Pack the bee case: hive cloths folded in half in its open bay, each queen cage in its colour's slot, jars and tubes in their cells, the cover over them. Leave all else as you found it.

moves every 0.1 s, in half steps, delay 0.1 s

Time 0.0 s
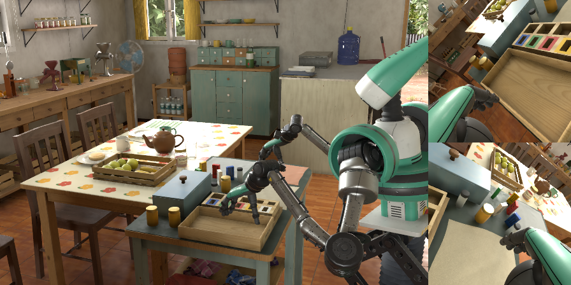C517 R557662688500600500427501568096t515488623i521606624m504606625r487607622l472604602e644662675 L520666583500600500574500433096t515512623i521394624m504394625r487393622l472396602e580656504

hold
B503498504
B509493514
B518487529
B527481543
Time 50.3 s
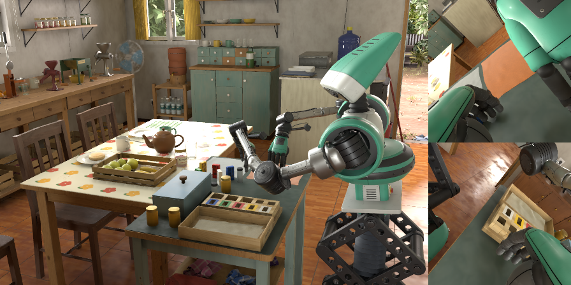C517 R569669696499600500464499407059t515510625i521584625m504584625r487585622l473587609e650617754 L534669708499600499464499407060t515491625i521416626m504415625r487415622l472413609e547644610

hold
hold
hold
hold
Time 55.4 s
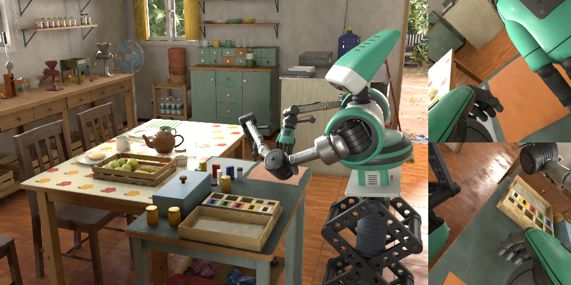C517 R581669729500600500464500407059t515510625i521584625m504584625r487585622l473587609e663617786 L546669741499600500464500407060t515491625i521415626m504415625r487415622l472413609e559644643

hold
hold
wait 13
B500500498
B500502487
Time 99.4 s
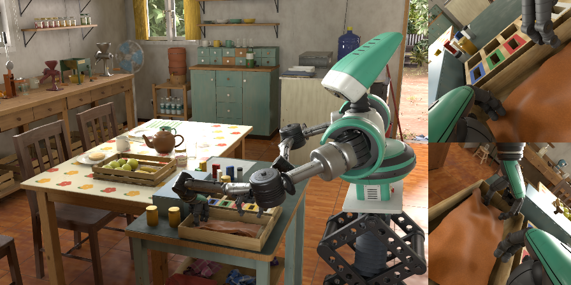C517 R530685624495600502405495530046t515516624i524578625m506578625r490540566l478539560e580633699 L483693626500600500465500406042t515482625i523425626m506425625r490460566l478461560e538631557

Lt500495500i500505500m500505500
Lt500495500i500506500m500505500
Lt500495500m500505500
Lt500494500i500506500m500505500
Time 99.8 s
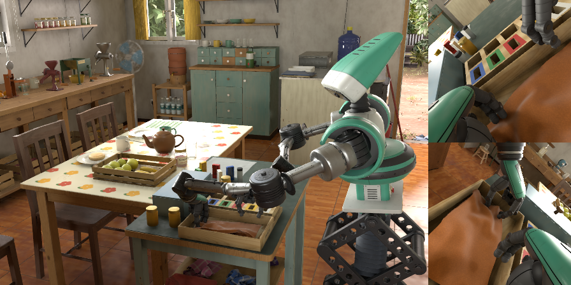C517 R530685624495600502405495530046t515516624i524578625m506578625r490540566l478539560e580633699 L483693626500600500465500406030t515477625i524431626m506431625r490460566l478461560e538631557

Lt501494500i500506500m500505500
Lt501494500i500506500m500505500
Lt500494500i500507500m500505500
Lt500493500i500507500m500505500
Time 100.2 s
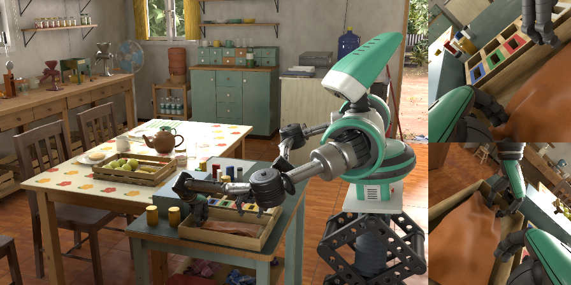C517 R530685624495600502405495530046t515516624i524578625m506578625r490540566l478539560e580633699 L483693626500600500465500406019t515471625i524437626m506437625r490460566l478461560e537631557

Lt500493499i500507499m500505499
Lt500492499i500508499m500506500
Lt500492499i500507499m500505500
Lt500498500i500506500m500506500
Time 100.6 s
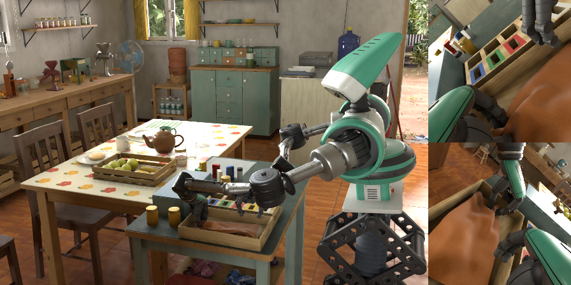C517 R530685624495600502405495530046t515516624i524578625m506578625r490540566l478539560e580633699 L483693626500600500465500406009t515467625i524444626m506442626r490460566l478461560e537631557

Lt500498499i499507499m500502499
Li499508498
Lt501481495i498508497m499509496r500499499l501500499
Lt503468488i496512494m499515493r500500497l501500497
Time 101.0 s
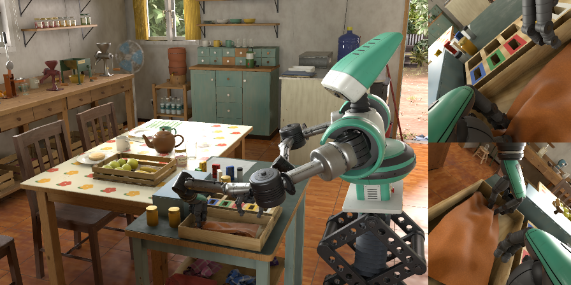C517 R530685624495600502405495530046t515516624i524578625m506578625r490540566l478539560e580633699 L483693626500600500465500406007t515469625i524450626m507443626r490460566l478461560e537631557

Lt505458480i494517491m498520489
Lm498517490r500500497
Lr500500497l501500497
Lr500500497
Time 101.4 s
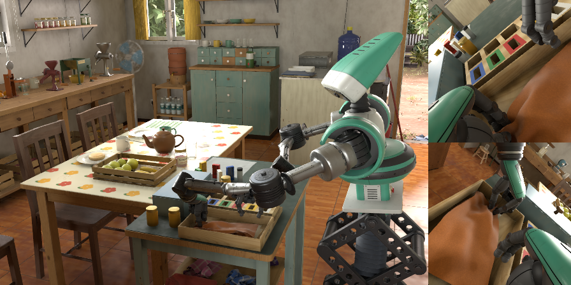C517 R530685624495600502405495530046t515516624i524578625m506578625r490540566l478539560e580633699 L483693626500600500465500406001t516464625i524448626m507447625r490460562l479461557e538631557

Lr500500497
Lr500500497l500500498
Li494520491m497516491l500500498
Lr500499497l500499498
Ll500499498
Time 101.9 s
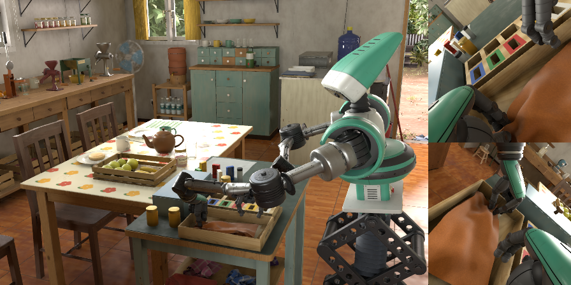C517 R530685624495600502405495530046t515516624i524578625m506578625r490540566l478539560e580633699 L483693626500600500465500406001t516464625i524448626m508448625r490460558l479461553e537631557

L500504500t504461480m496516491
Li494521490r499499499l500499499
hold
Lr499498499l500499499
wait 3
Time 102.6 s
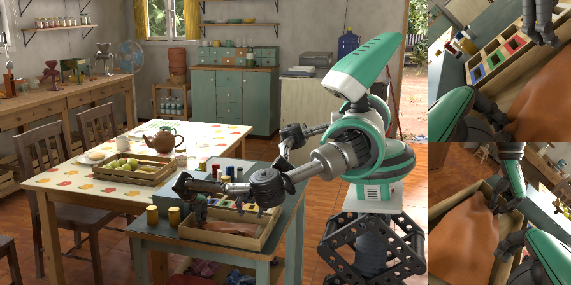C517 R530685624495600502405495530046t515516624i524578625m506578625r490540566l478539560e580633699 L483693626500600500465500406001t516463625i525447626m508447625r490458556l478459551e537631557

hold
hold
hold
hold
hold
hold
Li493521490
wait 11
L502498499
L502490499
L503482501
L504476505
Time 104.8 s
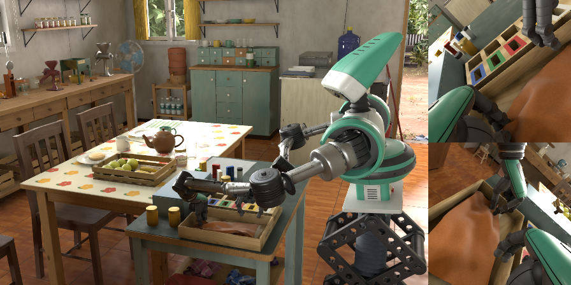C517 R530685624495600502405495530046t515516624i524578625m506578625r490540566l478539560e580633699 L483692626500600500465500406000t516462625i525447627m508447625r490458556l478459551e538630557

L507472505
L509472505
L511472504
L512472503
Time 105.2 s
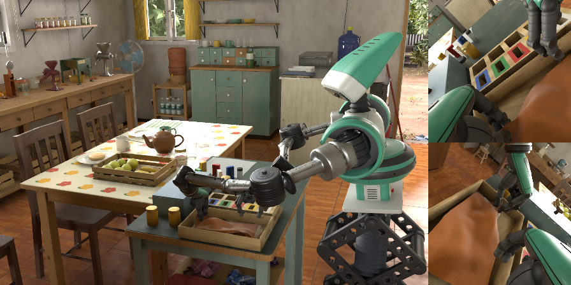C517 R530685624495600502405495530046t515516624i524578625m506578625r490540566l478539560e580633699 L484686627500600500465500406000t516462625i525447627m508447625r490458556l478459551e538628555

L514472502
L514476502
L509486500
hold
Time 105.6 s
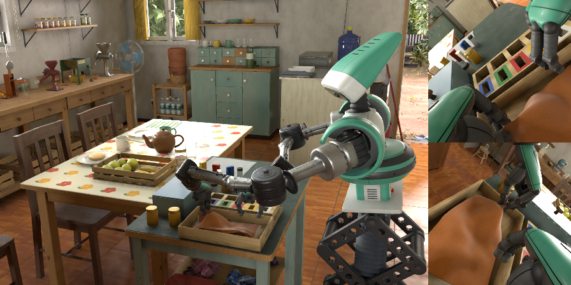C517 R530685624495600502405495530046t515516624i524578625m506578625r490540566l478539560e580633699 L487681627500600500465500406000t516462625i525447627m508447625r490458556l478459551e538627552

hold
L501500502
hold
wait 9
L495506498
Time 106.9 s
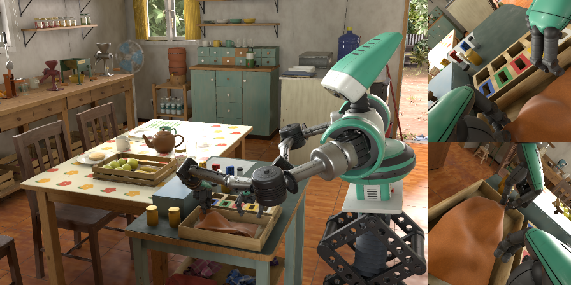C517 R530685624495600502405495530046t515516624i524578625m506578625r490540566l478539560e580633699 L487681628500600500465500406000t516462625i525447627m508447625r490458556l478459551e538627552

L488514497
L485520496
L485520496
L488520497
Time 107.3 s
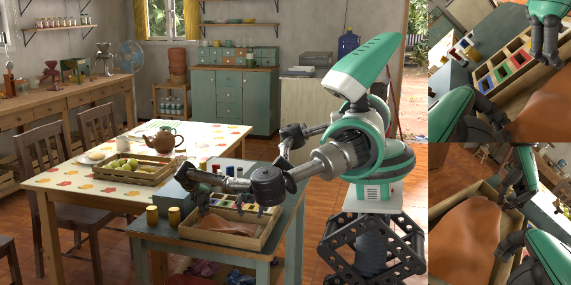C517 R530685624495600502405495530046t515516624i524578625m506578625r490540566l478539560e580633699 L485685627500600500465500406000t516462625i525447627m508447625r490458556l478459551e538628555

L490520498
L493520499
L495520498
L497522499
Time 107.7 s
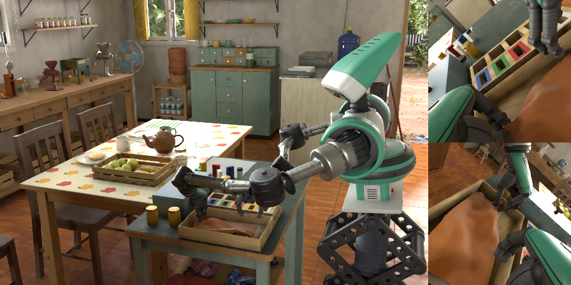C517 R530685624495600502405495530046t515516624i524578625m506578625r490540566l478539560e580633699 L483689627500600500465500406000t516462625i525447627m508447625r490458556l478459551e537630557

L499522498e501502502
L502518499
L499512498t504463481r500499500
L500508500t502471487i495516493m497511494r500500502l500501501
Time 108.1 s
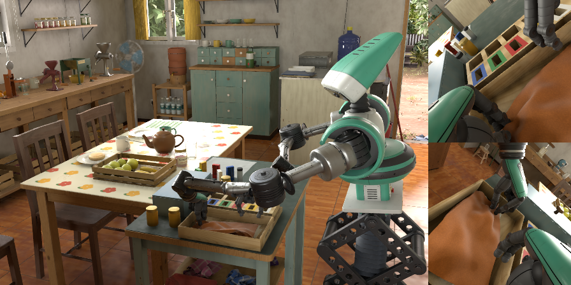C517 R530685624495600502405495530046t515516624i524578625m506578625r490540566l478539560e580633699 L483693626500600500465500406000t516462625i525447627m508447625r490457556l478459551e537631558

Lt500488496i499501499m498502498r500501504l501502505
Lt499501499i500494500m499495500r500501506l501503506
Lt500503500i501493500m501494500r500501504l501501507
Li500497498
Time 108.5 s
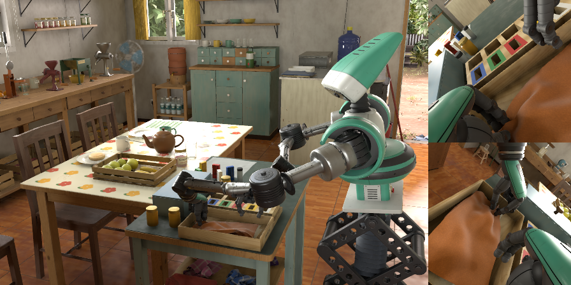C517 R530685624495600502405495530046t515516624i524578625m506578625r490540566l478539560e580633699 L483693626500600500465500406005t516463624i524442626m506443625r490459562l479461557e537631558

Lt499503500i500498498m501497500r500500502
Lt499502500m500499500r500500502
Lt499505500i500496499m500496501r500500502l500500501
Lt499506500i500496500m500495501r500500502
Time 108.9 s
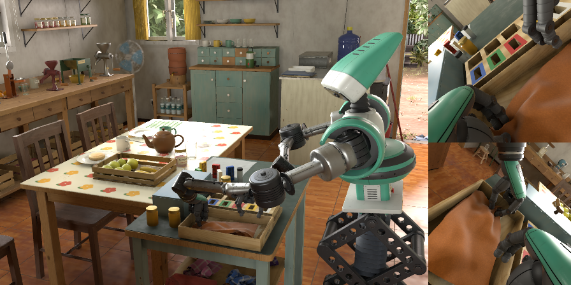C517 R530685624495600502405495530046t515516624i524578625m506578625r490540566l478539560e580633699 L483693626500600500465500406011t515466624i524440624m506441625r490459564l479461559e537631558

Lt500507500i500496501m500494501
Lt500508500i500496501m500491500r500501501
Lt500504500m500492500r500501501
Lt500501500m500493500
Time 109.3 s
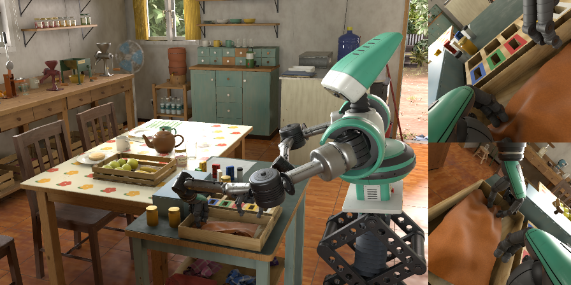C517 R530685624495600502405495530046t515516624i524578625m506578625r490540566l478539560e580633699 L483693626500600500465500406025t514474624i524435625m506433625r490459565l478461560e537631558

Lt501501500i500495500m500493500
Lt501502500i499494500m500493500
Li499494501m500495501
Li500495501
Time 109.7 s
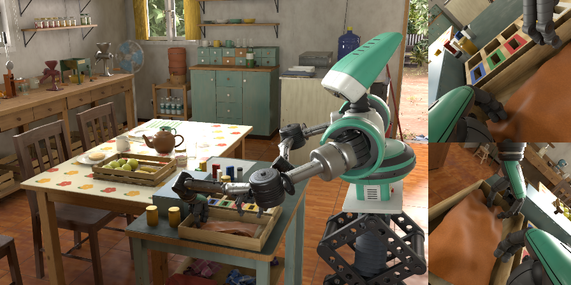C517 R530685624495600502405495530046t515516624i524578625m506578625r490540566l478539560e580633699 L483693626500600500465500406033t515475624i523430625m506426625r490460566l478461560e537631558

Lt500505500i500493500m500496500
Li500493500m500496501
Lm500497500
Li500497500
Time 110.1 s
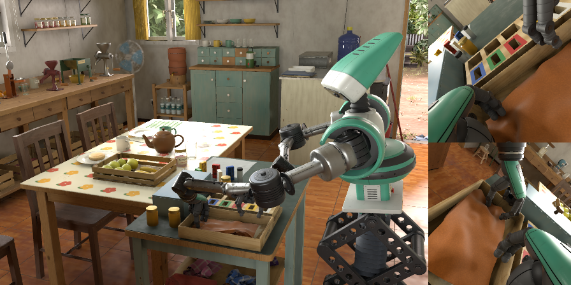C517 R530685624495600502405495530046t515516624i524578625m506578625r490540566l478539560e580633699 L483693626500600500465500406042t515479624i523423626m506423625r490460566l478461560e537631558

Lt500505500i500495499m500496500
L501500502
Lt500505501i500495500m500495501
Lt500505500m499495500
L500496500t500504500i500499500m499495500
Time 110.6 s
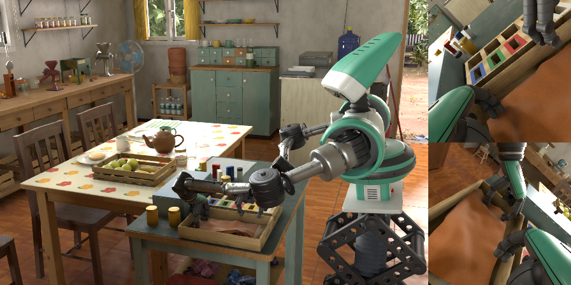C517 R530685624495600502405495530046t515516624i524578625m506578625r490540566l478539560e580633699 L483693627500600500465500406051t515484624i523418625m506419625r490460566l478461560e537631558

L502490499t500504500i500501500
L503482496i501500500m500497500
L503474496m501501500
L505470496t500501500i500499500m501502500
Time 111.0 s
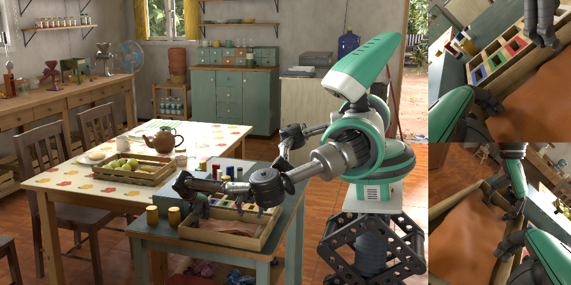C517 R530685624495600502405495530046t515516624i524578625m506578625r490540566l478539560e580633699 L483691626500600500465500406057t515488624i524418625m506415625r490460566l478461560e537630556

L505472496
L505474493
L506476490
L509476487
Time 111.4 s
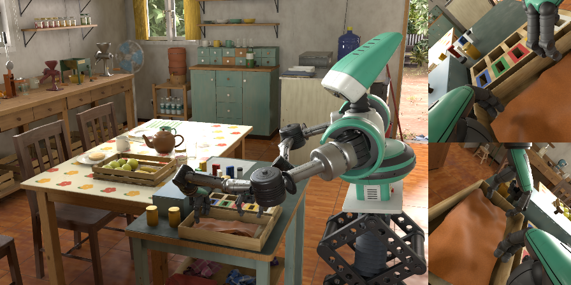C517 R530685624495600502405495530046t515516624i524578625m506578625r490540566l478539560e580633699 L484685625500600500465500406057t515489624i524417625m506417625r490460566l478461560e538628553

L512476483
L513476480
L513478480
L513482480
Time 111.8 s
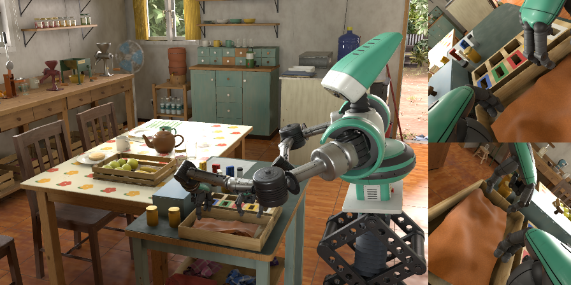C517 R530685624495600502405495530046t515516624i524578625m506578625r490540566l478539560e580633699 L486680622500600500465500406057t515489624i524417625m506417625r490460566l478461560e540626548

L509488487
hold
hold
hold
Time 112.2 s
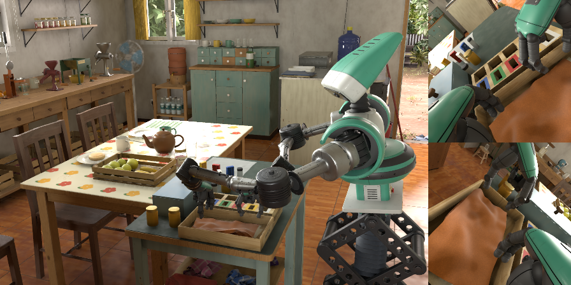C517 R530685624495600502405495530046t515516624i524578625m506578625r490540566l478539560e580633699 L488678619500600500465500406057t515489624i524417625m506417625r490460566l478461560e541626546

L504510503t500498500i500502500m500501500
L504520505t501491499i500505500m500504499r500500499l501500499
L507530505t500499500i500501500m500501500r500500501l501500500e501504502
L508530507t501489499i500506500m500506499r500500499l500500498
L508528507t500500501i500502500m500501500r500500501l500500501
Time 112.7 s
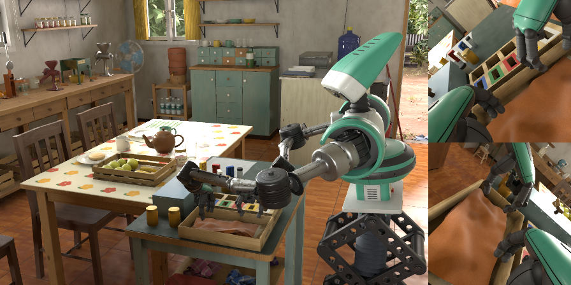C517 R530685624495600502405495530046t515516624i524578625m506578625r490540566l478539560e580633699 L489683620500600500465500406050t515484624i523420625m506419625r490460566l479461559e541627547

L507526505t500495500i500503500m500502500r500500499l500500499
L504516503t499504501i500500501m500501501r500500501l500500501
hold
Lt500503500
